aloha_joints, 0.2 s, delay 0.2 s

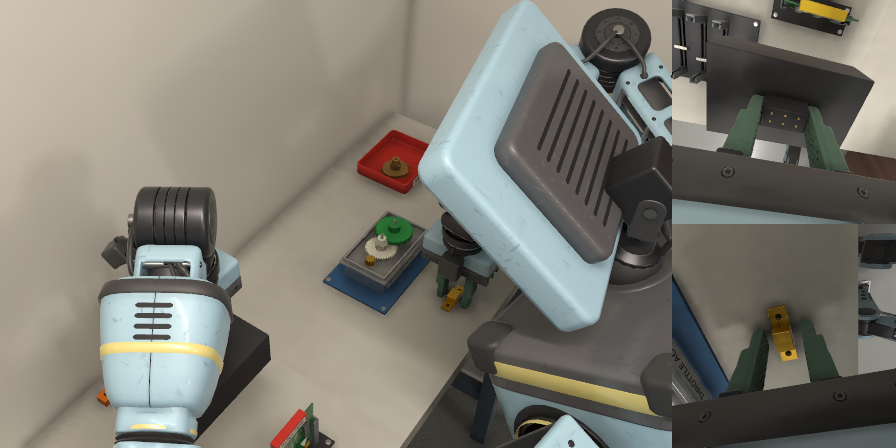R joints 145 25 -116 124 -79 66 -8, 389 -85 13, 0 0 -100, -99 -17 0, 32. L joints 146 62 -86 104 109 -112 55, 453 348 223, 1 -1 -100, 16 -99 1, 39. Torso joints 345. Base. Camera -37 641 964, 49 -52 -70, -72 -69 1
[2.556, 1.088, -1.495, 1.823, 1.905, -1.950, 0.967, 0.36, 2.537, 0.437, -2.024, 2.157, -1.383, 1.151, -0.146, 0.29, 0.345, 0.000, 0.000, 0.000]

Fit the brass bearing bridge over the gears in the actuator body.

[2.557, 1.088, -1.495, 1.823, 1.906, -1.951, 0.967, 0.00, 2.537, 0.437, -2.024, 2.157, -1.383, 1.151, -0.146, 0.00, 0.345, 0.000, 0.000, 0.000]
